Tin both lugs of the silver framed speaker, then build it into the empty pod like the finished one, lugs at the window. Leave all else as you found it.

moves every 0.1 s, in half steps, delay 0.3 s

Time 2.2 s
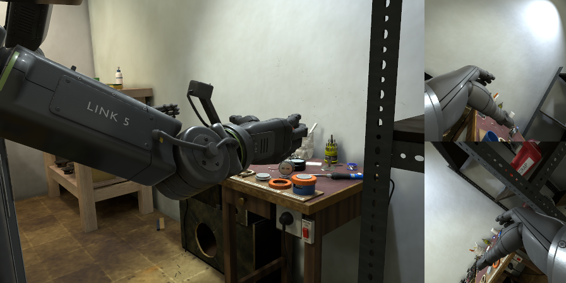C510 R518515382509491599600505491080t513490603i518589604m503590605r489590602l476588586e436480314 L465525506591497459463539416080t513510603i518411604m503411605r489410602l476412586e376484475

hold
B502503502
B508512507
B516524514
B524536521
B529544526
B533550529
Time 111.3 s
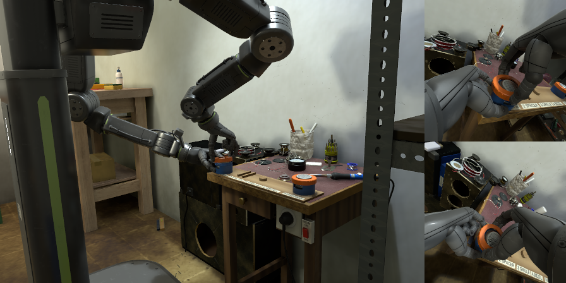C510 R505559502497600500589502545053t511507604i519572605m505573605r492536547l482535543e532475445 L504567503559544432425500434028t513490604i513436605m505462553r492464547l481465542e394516520

R499500498500498500500t502518498i500491499m500491499
R499500498500494500500t501507500i500497500m500497500
R499500498500488500500t500499500i500501500m500501500
R499502498500476500500i499501500m500501500
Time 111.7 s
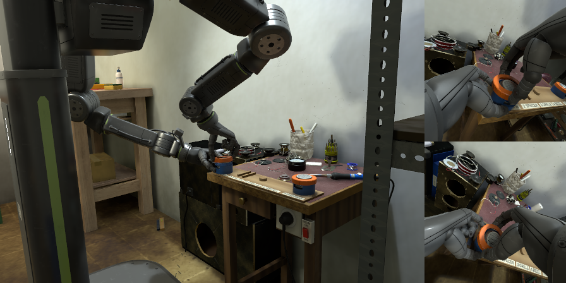C510 R505558502498600500591501542053t512506604i519572605m505573605r492536547l482535543e531473449 L504567504559544432425500434028t513490604i513436605m505462553r492464547l481465542e394516520

R498502501500440500500t500498500i499501500m500501500
R498500501500402500500t500498500i500502500m500502500
R500498500501374502500t500495500i500505500m500505500r500500501l500500501e537430475
R499496498501364502500t500490500i500510500m500510500r500500503
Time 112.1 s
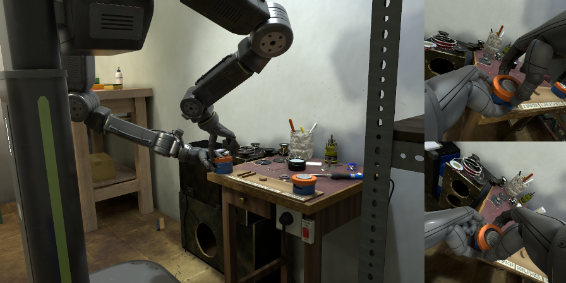C510 R505559502498600500586502551057t512504604i519574605m505574605r492536547l482535543e532473449 L504567504559544432425500434028t513490605i513436605m505462553r492464547l481465542e394516520

R499496498501360502500t500492500i500508500m500507500r500499503l500498505e524424495
R499498498500360500500t500496500i501504500r500498505l500499503
R497500497498358501500i502501500r500499504
R493502495497358500500i505496501r500499504l500500501 Lt501475495
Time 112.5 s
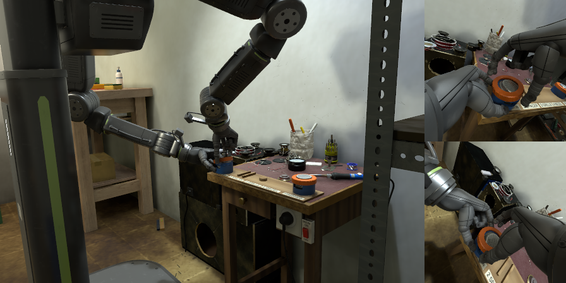C510 R505559503499600499532501595073t512496605i518582605m505582605r492536549l482534544e537463445 L504567504559544432425500434028t514490605i513436605m505462553r492464547l481465542e394516520

R488502492496356501500i509493503l501499503 L506496500500502500500
R482504489496354501500i514492504r500500502e484520527
R477506486494350502500i515490504e477546531 Lt501477494i503518494
R497502497499356498500t501501500i503498501e471562531 Lt500488497i501509498
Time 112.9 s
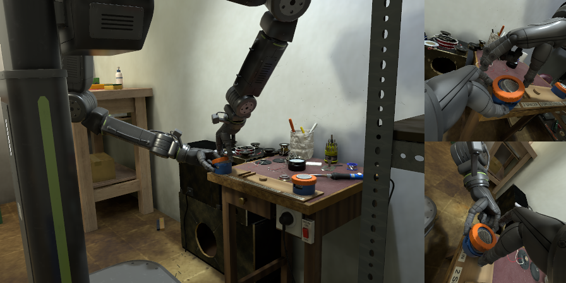C510 R507558504501600500454501589080t512494605i508590602m501585604r492534554l482533548e539454445 L502568503560544433426500433028t514490605i513437605m505462553r492464547l481465542e393516517

R499500496497362500500i501502499e462570533 Lt498512504i497487506m500501510r500502509l501502508
R499502496497402500500i500504499m502502500 Li498491505
R499502498499448498500i499502499m502503500 Li499495503
Rm501503501 Li500502501r500500502
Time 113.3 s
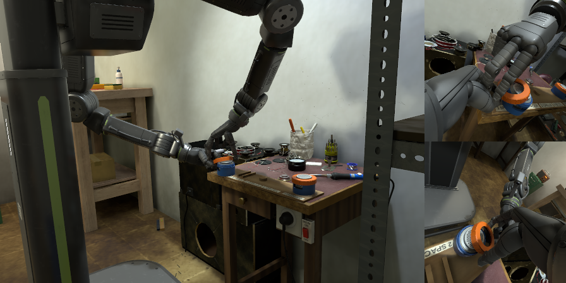C510 R505558503501600500403501522073t512495605i521581606m504581605r492534556l482532550e537459450 L504567504560544433425500434000t513467601i515458601m505463553r492465547l481465543e394516518

Rm501503500 Li500504500
Li500505500
R499498498 Li501505500
Rm500502500 Li501505499
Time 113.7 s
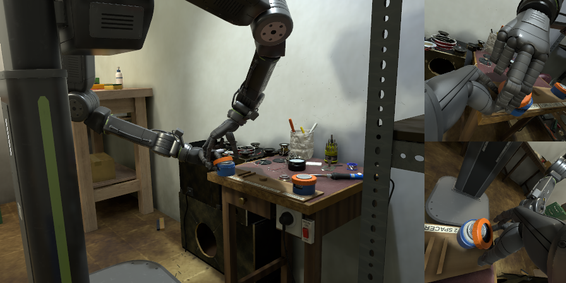C510 R505559502501600499401501490075t513495605i521583605m506583605r492534556l482532550e533466453 L504567504559544432425500434010t512480604i513451606m505464562r492466556l482467550e394516519

Rm499502500 Lt501488498i501509496m500500499r500500499l500500499
Lt501498500i500501500m501500500
R499498498497498500500 Lt501495500i500499501
R500498497493494498500 Lt500498501m500500501r500500501
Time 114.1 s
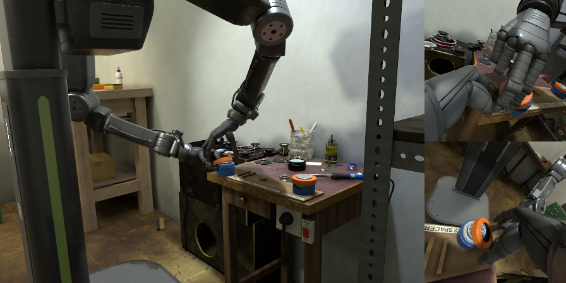C510 R505558502501600499401501490076t513495605i520583605m506584605r492534556l482532550e533465453 L504567504559544432425500434006t512480604i514458605m505463563r492466556l482467550e394516519

R500496497486490496500m499500500e486510518 Lt500496501m499500500r500500501l500500501
R499494496482486495500m500499500 Lt500495500
R499494496e488514511 Lt501494500
Rm500499500e494508505 Lt501494500
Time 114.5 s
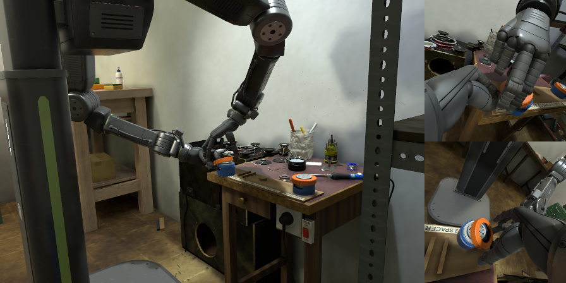C510 R505558502502600496401502487077t513495605i520583605m505585605r492534556l482532550e532466455 L504567504559544432425500434000t512473605i514458605m505464563r492466556l482467550e394515520

Rm500499500 Lt500495500
Lt500496499i500503499
Rt500502500i499498500m500498500 Lt501489496i502510496m500500498r500500498l500500498
R500500497496498498500t500504501 Lt501488495i502512495m500500497
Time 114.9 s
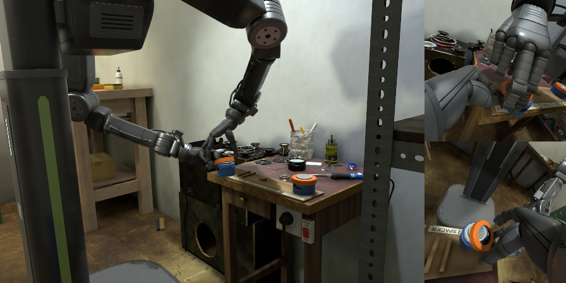C510 R505558501504599490402502482076t513495605i520583605m505584605r492534556l482532550e530467456 L504567504559544432425500434000t513468605i514458605m505464562r492466556l482467550e394516520

R500500497490494498500t500501500i500499500 Lt502488495i502512495r500500497l501500498
R502502496482490497500m500499500 Lt502486495i502514494m501500497l501500498
R500502494478486496500 Lt503484493i503516492r500500498
R502504493473486494500 Lt503482492i504519491m500500497r500500498l500500498
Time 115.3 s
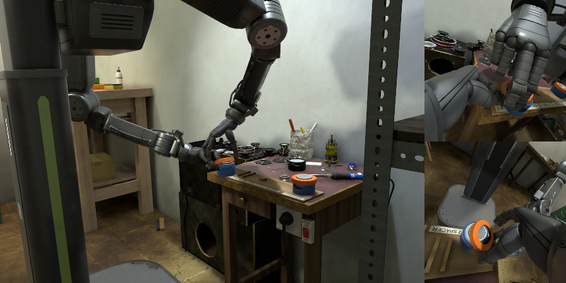C510 R505558501505599489402502481072t513497605i520581605m505583605r492534556l482532550e530467456 L504567504559544432425500434000t512466604i515459605m505463560r492466554l482467549e394516520

R502502493472484495500 Lt504479491i504520490r500500498l500500498
R501504492472484495500 Lt505477489i504522488m500500497r500500498
R501504492472484495500e435504562 Lt503493498i501505498r500500498l500500498
R499502493478488496500e441490563 Lt503497499i500499500m500500498r500499498
